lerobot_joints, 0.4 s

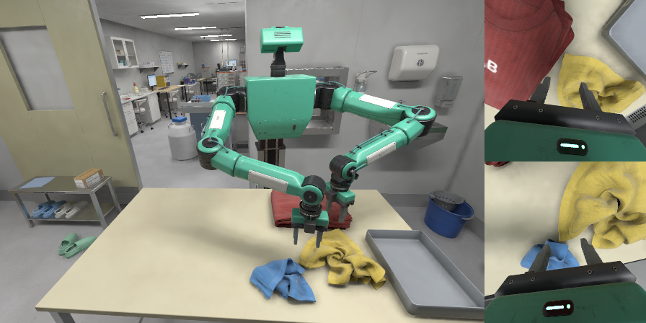R joints 72 13 -89 73 -106 82 -103, 643 -7 106, 0 0 -100, 28 96 0, 62. L joints 81 37 -106 108 76 -72 3, 518 147 112, 0 0 -100, 94 33 0, 60. Torso joints 738. Base. Camera 1200 -241 679, -91 4 -42, 6 100 -4
{"right_j1.pos": 71.9, "right_j2.pos": 12.7, "right_j3.pos": -89.2, "right_j4.pos": 72.8, "right_j5.pos": -106.2, "right_j6.pos": 81.7, "right_j7.pos": -102.5, "right_grip.pos": 56, "left_j1.pos": 80.6, "left_j2.pos": 37.4, "left_j3.pos": -105.5, "left_j4.pos": 107.7, "left_j5.pos": 75.6, "left_j6.pos": -72.2, "left_j7.pos": 3.1, "left_grip.pos": 54, "t1.pos": 738.1, "forward.pos": 0.0, "left.pos": 0.0, "turn_left.pos": 0.0}

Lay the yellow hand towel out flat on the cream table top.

{"right_j1.pos": 71.8, "right_j2.pos": 12.0, "right_j3.pos": -89.5, "right_j4.pos": 72.3, "right_j5.pos": -106.6, "right_j6.pos": 81.4, "right_j7.pos": -102.9, "right_grip.pos": 54, "left_j1.pos": 80.5, "left_j2.pos": 38.0, "left_j3.pos": -106.0, "left_j4.pos": 106.9, "left_j5.pos": 75.7, "left_j6.pos": -71.4, "left_j7.pos": 0.6, "left_grip.pos": 54, "t1.pos": 738.3, "forward.pos": 0.1, "left.pos": -0.1, "turn_left.pos": 0.0}
